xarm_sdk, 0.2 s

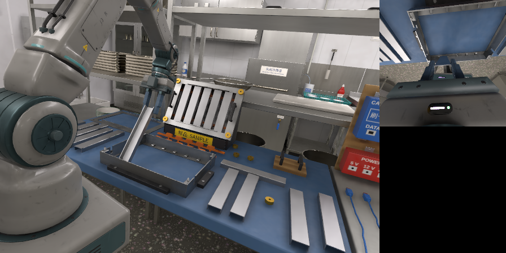R 491 154 1006, -37 -6 -93, 16 -99 0, 40. Base. Camera -63 -400 1221, 79 53 -32, 58 -81 11
arm.set_servo_cartesian([491.2, 154.4, 1006.2, -179.9, 21.7, 9.3])
arm.set_gripper_position(308)
base.move(0.0, 0.0, 0.0)

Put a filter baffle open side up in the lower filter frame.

arm.set_servo_cartesian([487.8, 154.0, 1000.2, -179.9, 21.9, 9.3])
arm.set_gripper_position(270)
